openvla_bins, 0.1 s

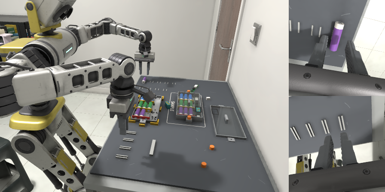R -64 103 668, -1 89 46, -18 45 -88, 15. L 0 -140 1256, -2 89 45, -99 -9 14, 32. Base. Camera 516, 1 -89 -45

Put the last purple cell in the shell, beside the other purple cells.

128 128 128 128 128 128 34 128 132 132 128 128 128 74 128 128 128
